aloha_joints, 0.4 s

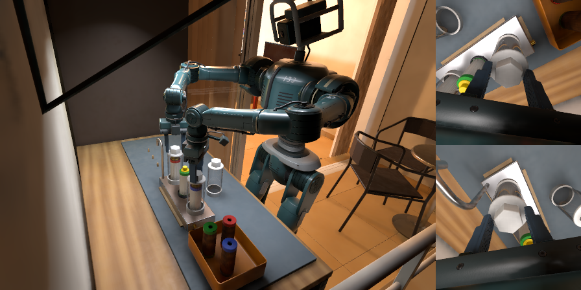R joints 90 27 -97 87 -89 84 -15, 503 -104 202, -1 1 -100, -96 26 1, 49. L joints 93 25 -100 85 -86 81 14, 504 97 201, -1 0 -100, 71 70 -1, 49. Torso joints 488. Base. Camera 824 744 671, -47 -77 -44, -87 49 7
[1.622, 0.439, -1.750, 1.488, -1.502, 1.422, 0.247, 0.45, 1.578, 0.470, -1.684, 1.510, -1.549, 1.460, -0.267, 0.45, 0.488, 0.000, 0.000, 0.000]

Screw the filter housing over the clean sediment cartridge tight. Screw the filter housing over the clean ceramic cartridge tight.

[1.624, 0.440, -1.755, 1.493, -1.505, 1.416, 1.084, 0.45, 1.565, 0.471, -1.669, 1.509, -1.557, 1.466, -1.099, 0.45, 0.489, 0.000, 0.000, 0.000]
